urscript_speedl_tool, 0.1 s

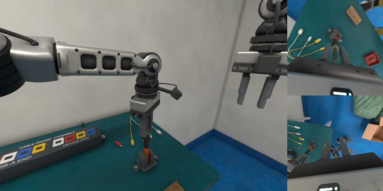R 275 119 284, 0 100 0, 82 0 -57, 30. L 9 240 330, 0 100 1, -46 1 -89, 30. Base. Camera 386, 0 34 94, 100 0 0

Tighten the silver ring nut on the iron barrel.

speedl(in_tool([0.000, 0.000, 0.000, 0.00, 0.00, 0.00]), a=5) # right
rq_move(186) # right
speedl(in_tool([0.000, 0.000, 0.000, 0.00, -0.02, -2.08]), a=5) # left
rq_move(186) # left
set_base([0.000, 0.000, 0.00])
